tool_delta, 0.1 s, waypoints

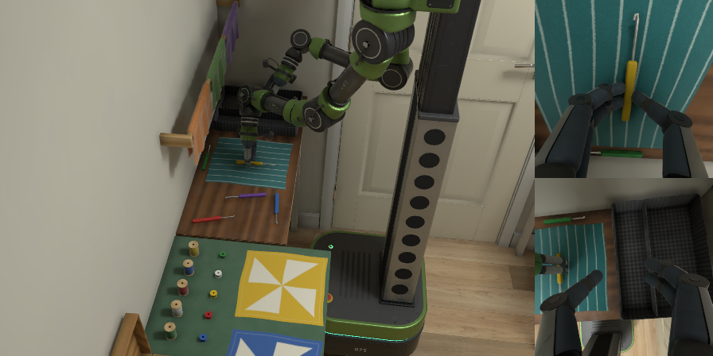R 1 1344 1908, -49 87 7, 13 0 99, 59, tips 0 -39 145, 12 37 147, -12 37 147. L -61 1484 1716, 0 100 0, -13 0 -99, 8, tips 0 19 145, 12 -6 146, -12 -6 146. Base. Camera 1506, 0 68 74, 100 0 0

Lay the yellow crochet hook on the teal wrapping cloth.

R500500500500500499501t500500500i500501500m500501500 L500500500500500500492t500500500i500501499m500501499 B500500500
